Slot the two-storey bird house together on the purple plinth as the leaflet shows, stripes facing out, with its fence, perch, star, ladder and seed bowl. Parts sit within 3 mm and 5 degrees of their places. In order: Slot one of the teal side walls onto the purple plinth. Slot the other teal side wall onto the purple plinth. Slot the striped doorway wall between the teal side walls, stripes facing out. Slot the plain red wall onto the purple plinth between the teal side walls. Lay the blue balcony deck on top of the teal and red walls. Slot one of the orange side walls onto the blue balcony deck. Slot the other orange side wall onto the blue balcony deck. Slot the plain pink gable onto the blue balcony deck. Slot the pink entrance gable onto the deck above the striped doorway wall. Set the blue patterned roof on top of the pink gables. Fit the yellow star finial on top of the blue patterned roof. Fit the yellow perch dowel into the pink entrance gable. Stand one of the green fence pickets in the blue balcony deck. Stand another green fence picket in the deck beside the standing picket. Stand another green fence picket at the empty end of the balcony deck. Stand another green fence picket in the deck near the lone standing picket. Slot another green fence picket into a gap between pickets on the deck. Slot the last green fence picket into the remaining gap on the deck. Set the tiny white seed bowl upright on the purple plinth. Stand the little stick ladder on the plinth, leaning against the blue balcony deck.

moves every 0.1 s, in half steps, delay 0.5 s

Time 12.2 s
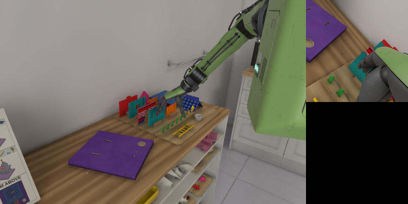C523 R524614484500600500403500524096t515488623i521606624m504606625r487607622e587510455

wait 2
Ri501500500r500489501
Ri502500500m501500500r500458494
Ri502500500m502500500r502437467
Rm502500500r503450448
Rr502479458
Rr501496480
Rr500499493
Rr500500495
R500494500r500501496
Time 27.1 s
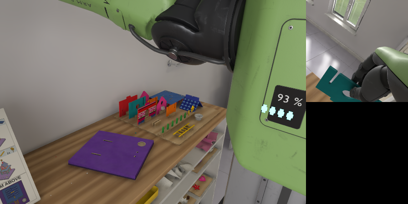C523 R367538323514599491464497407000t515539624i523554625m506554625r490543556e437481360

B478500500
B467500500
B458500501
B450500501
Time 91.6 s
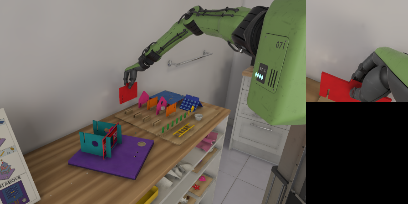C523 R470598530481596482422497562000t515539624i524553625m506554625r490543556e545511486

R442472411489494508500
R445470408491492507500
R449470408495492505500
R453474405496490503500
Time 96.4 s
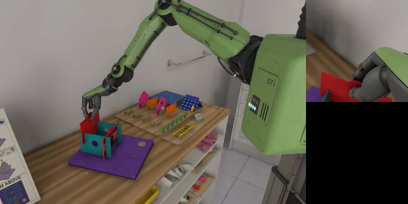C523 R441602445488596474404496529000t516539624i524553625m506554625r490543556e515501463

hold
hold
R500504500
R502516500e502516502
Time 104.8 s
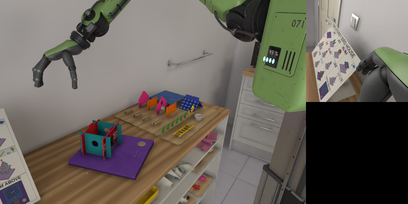C523 R429555402498594466402492484089t515495624i521599626m504599625r488599622e503465448

R502498500 B500500570
R502498502500498500500 B501500564
B501500557
R498500500500500500500 B500500549
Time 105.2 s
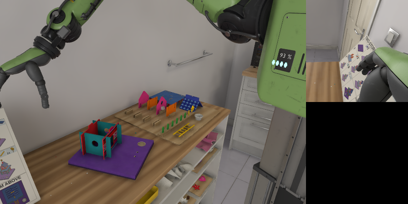C523 R424555363506594467408492462089t515495624i521599626m504599625r488599622e486465425

B500500538
B500500527
R501500504 B500500515
R499500506
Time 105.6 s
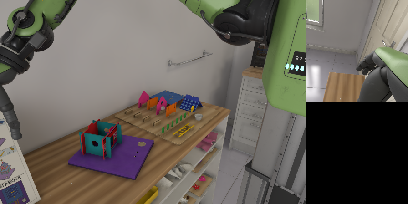C523 R428555327513594469418493443089t515495624i521599626m504599625r488599622e476465401

R499500504 B496500500
B489500499
B481500499
B475500500
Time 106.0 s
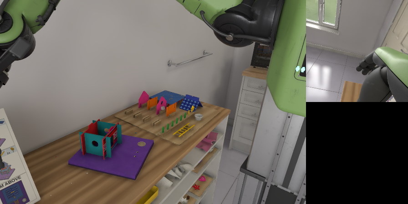C523 R434555307517594471426493433089t515495624i521599626m504599625r488599622e472465386

B469500500
B464500500
B458500500
B452500500
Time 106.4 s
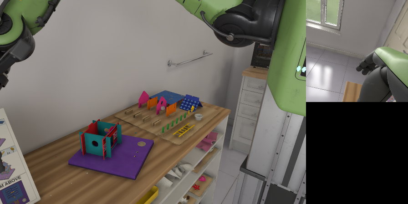C523 R435555308517594471426493433089t515495624i521599626m504599625r488599622e473465387

B447500500
B443500500
B439500500
B435500500
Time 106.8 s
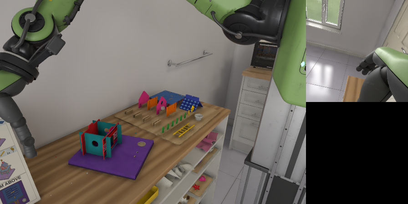C523 R443555318517594471426493433089t515495624i521599626m504599625r488599622e481465397

B432500500
B430500501
B429500501
B427500500
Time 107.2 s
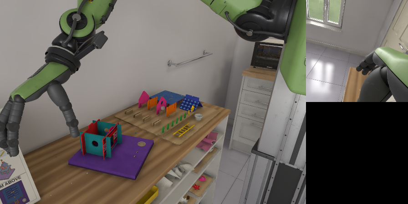C523 R457555336517594471426493433089t515495624i521599626m504599625r488599622e495465415

B426500500
B426500500
B428500500
B429500500
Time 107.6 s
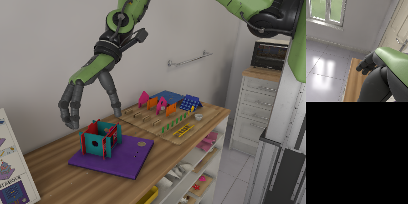C523 R474555359517594471426493433089t515495624i521599626m504599625r488599622e513465438

B431500501
B433500501
B436500500
B440500500
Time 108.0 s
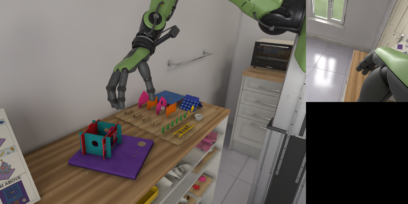C523 R494555384517594471427493433089t515495624i521599626m504599625r488599622e532465463

B444500500
B448500500
B453500500
B459500501
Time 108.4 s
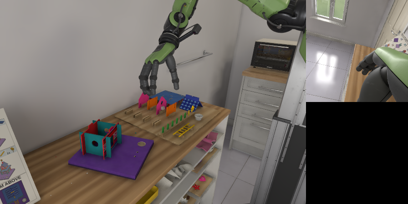C523 R513555408517594471427493432089t515495624i521599626m504599625r488599622e550465487

B464500501
B470500500
B477500500
B484500500
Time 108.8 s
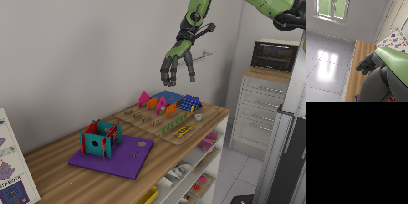C523 R528555427517594471427493432089t515495624i521599626m504599625r488599622e565465506

B490500500
hold
hold
R498502498
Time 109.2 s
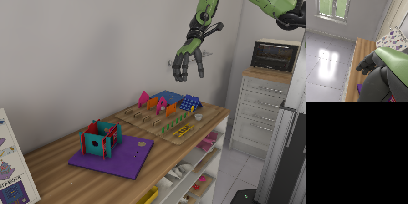C523 R538555440517594471427493432089t515495624i521599626m504599625r488599622e575465519

R491506509503494506500
R483510520506486513500
R474516532508480517500
R469522538511476521500
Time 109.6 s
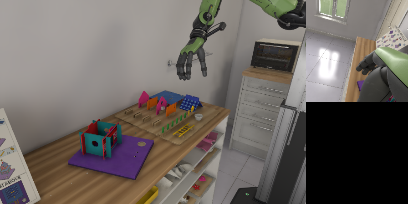C523 R541555444517594471427493432089t515495624i521599626m504599625r488599622e578465523

R465526543513474522500
R463526543513474524500
R466524545513474524500
R468524547513474522500
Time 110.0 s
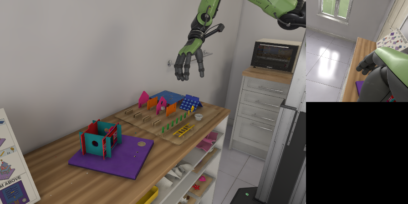C523 R538556445514595474430491429089t515495624i521599626m504599625r488599622e578467524

R468524549513474522500
R468524549513474524500
R468526551513476524500
R469526553513476524500
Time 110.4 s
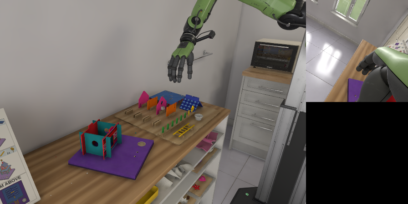C523 R530561455502599484447487416089t515495624i521599626m504599625r488599622e576472529

R471526552513474522500
R471524554513474522500
R473526554513474522500
R475526556513474522500
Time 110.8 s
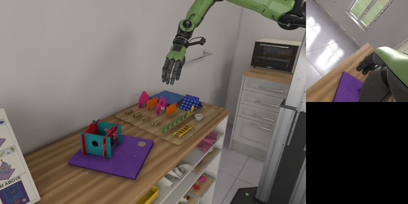C523 R522567466487599492467488406089t515495624i521599626m504599625r488599622e575478534

R475526558515476524500
R477526557515476524500
R480526559515474522500
R482526559515474522500
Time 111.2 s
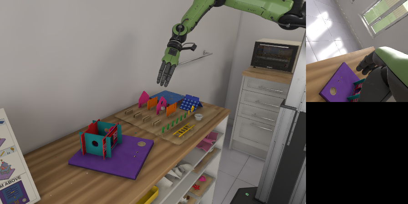C523 R515572477471596496487492401089t515495624i521599626m504599625r488599622e575484539

R482524559515474522500
R484524561515474522500
R486526562515474522500
R488526562515474522500
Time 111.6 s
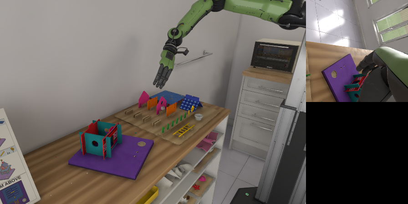C523 R509577490455589499507502400089t515495624i521599626m504599625r488599622e576489545

R490524562515474520500
R494522557513476519500
R497512535508486513500
R500504512
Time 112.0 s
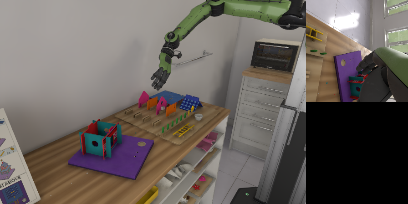C523 R504583503441581497525515404089t515495624i521599626m504599625r488599622e577495550

hold
hold
R499510524507490509500
R499520553515478518500
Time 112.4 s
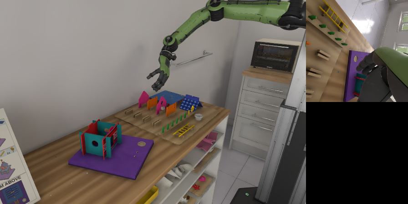C523 R502587516430571492539529413089t515495624i521599626m504599625r488599622e579501555

R501524566515474520500
R505522566515474520500
R506520562517474520500
R508520561517474520500
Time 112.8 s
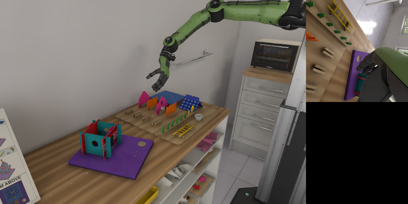C523 R501588517429569492540531414089t515495624i521599626m504599625r488599622e579501555

R510520561517474520500
R512522563517472520500
R516520562515472520500
R518520562515474520500
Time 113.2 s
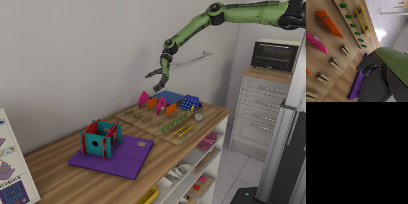C523 R501592530421560485549546426089t515495624i521599626m504599625r488599622e582506560

R520518562517474520500
R524518559519474518500
R528516559517474518500
R530516561517472518500
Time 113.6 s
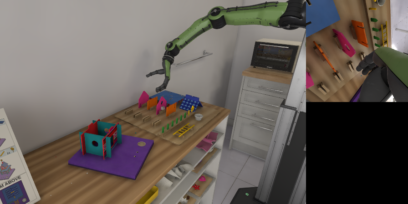C523 R503596543417550475554562443089t515495624i521599626m504599625r488599622e586511564

R534516558517472518500
R536516558517472518500
R538516557517472518500
R540514555517472518500
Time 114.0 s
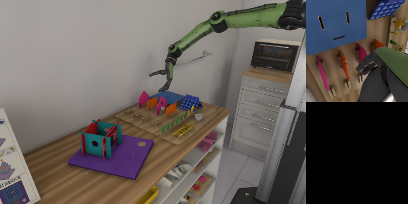C523 R507600556417541463554575462089t515495624i521599626m504599625r488599622e590516569

R544514555518472516500
R546514554518472516500
R550512554516472516500
R551510552516472516500
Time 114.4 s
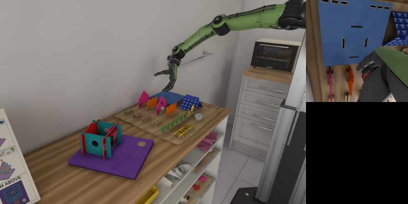C523 R514604568421535450549585483089t515495624i521599626m504599625r488599622e595520573

R553510551516472516500
R553510547516472516500
R543506537514478512500
R529504524509486507500
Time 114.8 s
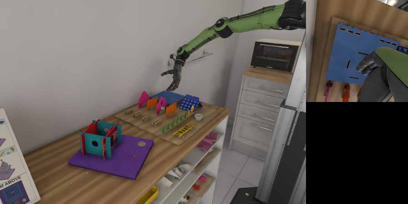C523 R523607580428533439539592504089t515495624i521599626m504599625r488599622e600524577

R515502510504494503500
hold
R500498498500500500500
hold
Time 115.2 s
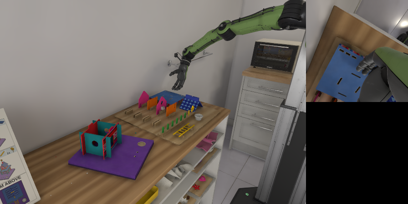C523 R535609591439533428525594522089t515495624i521599626m504599625r488599622e606528580

R500500500
R500508500e500508500
R500522498e500520500
R500528500e500526500
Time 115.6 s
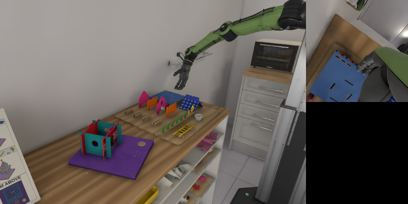C523 R539610594443534425520594527089t515495624i521599626m504599625r488599622e608529581

R500520500e500520500
hold
hold
hold
hold
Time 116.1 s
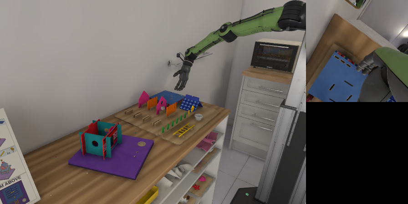C523 R539612594442534426520594527089t515495624i521599626m504599625r488599622e608531581

hold
R500500502
R503498504
R503496504
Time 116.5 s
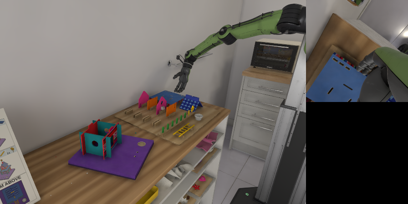C523 R539614594442534426520594527089t515495624i521599626m504599625r488599622e608533581

hold
hold
hold
R500506498
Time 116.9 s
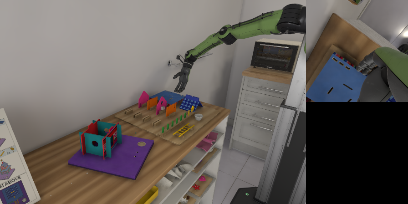C523 R539614594442534426520594527089t515495624i521599626m504599625r488599622e608533581

R500518500e498516500
R500532500e498530500
R500538500e498536500
R500532500e498532500
R500518500e498518500
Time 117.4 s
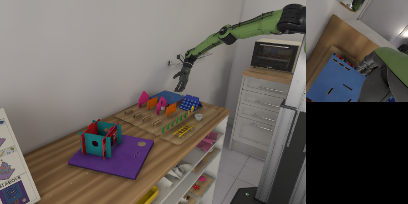C523 R539614595442534426520594527089t515495624i521599626m504599625r488599622e608533581

R500504500
hold
hold
hold
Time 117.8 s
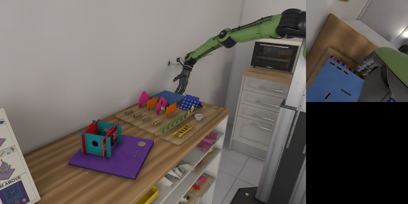C523 R539620595442534426521594527089t515495624i521599626m504599625r488599622e608539581

R493502491500500498500
R485500482
R481500478
R485500480
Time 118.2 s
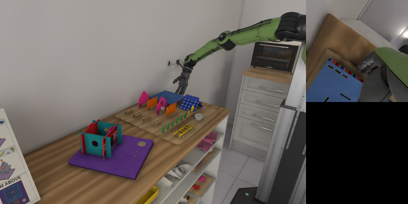C523 R539622595442534426520594527089t515495624i521599626m504599625r488599622e608541581

R490500487
hold
hold
hold
